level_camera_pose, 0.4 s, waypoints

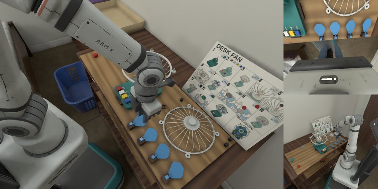R 20 494 294, -3 100 -2, 54 0 -84, 24. Base. Camera 674, 2 78 63, 100 -3 0
R505623324497600498554500416024 B500500500

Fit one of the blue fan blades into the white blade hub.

R505646316496600498554500416024
